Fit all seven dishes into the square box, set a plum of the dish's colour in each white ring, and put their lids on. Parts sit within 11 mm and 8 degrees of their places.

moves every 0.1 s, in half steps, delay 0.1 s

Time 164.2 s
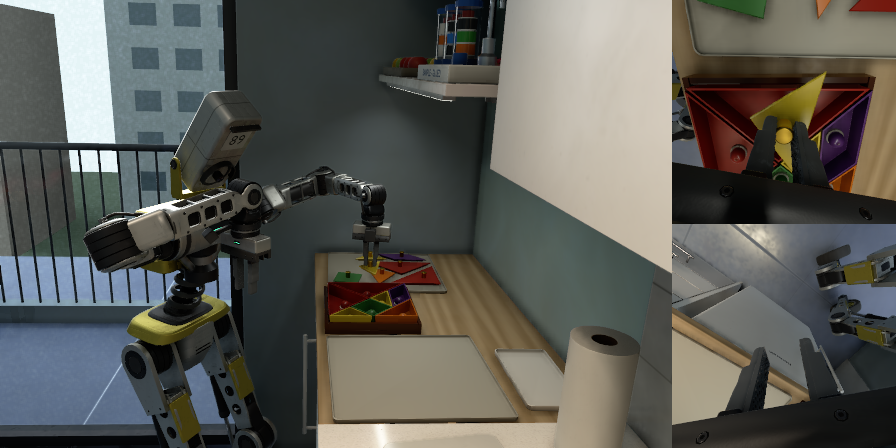C515 R451618538500600500421500561031e400577488 L528642646499600501598501482016e489591709

L529516403499474498500e551434411
L527518417499478498500e540454420
L521516438497484499500e527470436
L512510468497492499500e513484465
hold
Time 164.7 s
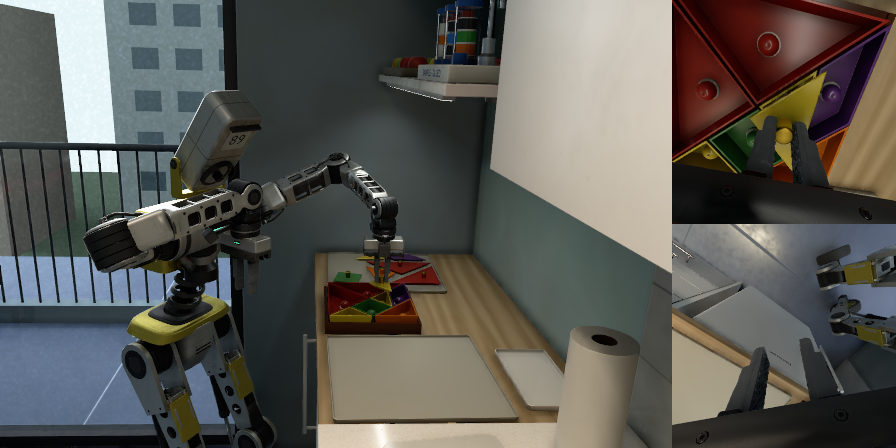C515 R451618537500600500421500561031e400577488 L534646625500600501600500502016e501575688

L502500499
hold
L500504500
L501528502
L501552502e507500486
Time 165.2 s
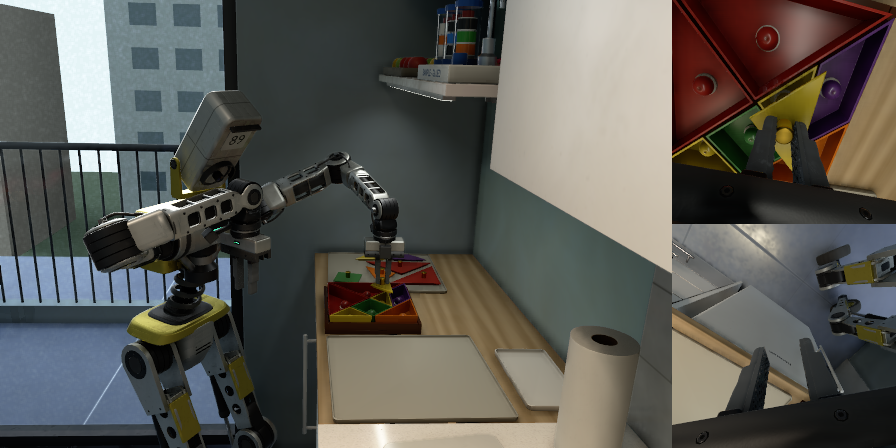C515 R451618537500600500421500561031e400577488 L535647624500600500600500502016e502574686

L500550500e506496484
L502532499500500500510
L500516500
hold
hold
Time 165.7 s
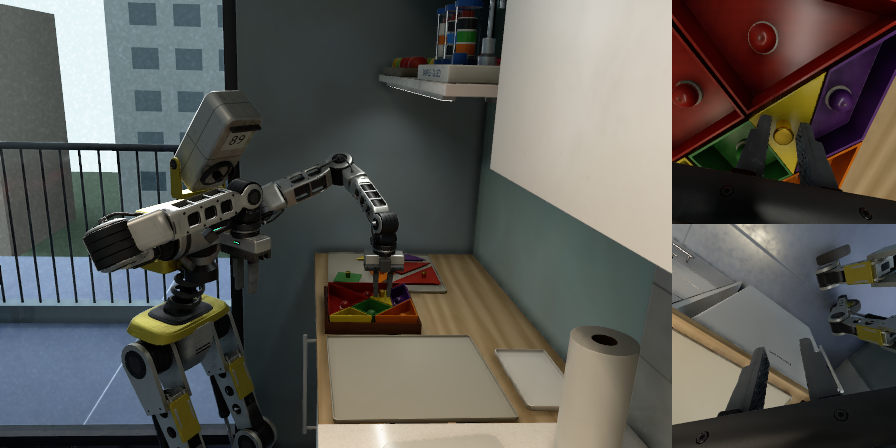C515 R451618538500600500421500561031e400577488 L535657624500600500600500503026e503575684

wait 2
L500472500
L502448506
L509446535
L518458570
L523476593
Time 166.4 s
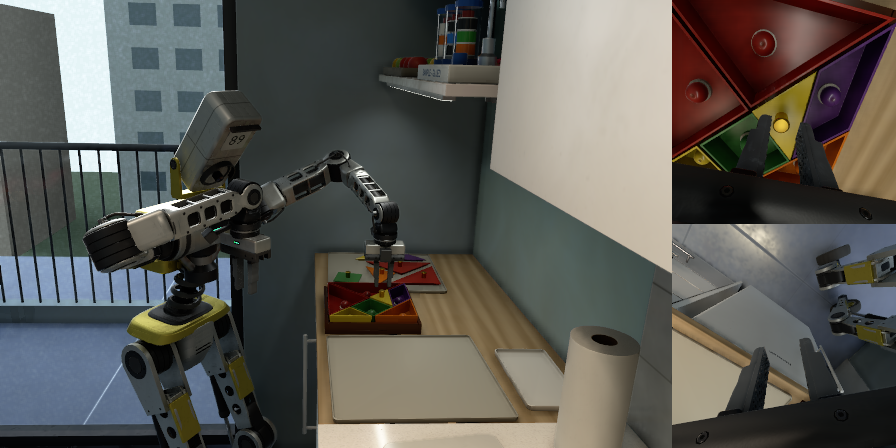C515 R451618537500600500421500561031e400577488 L536648627500600500600500503026e501573687

L526490600500500500503e468538567
L527498602e469546562
L526500603502502499500
L526502603
L526500603
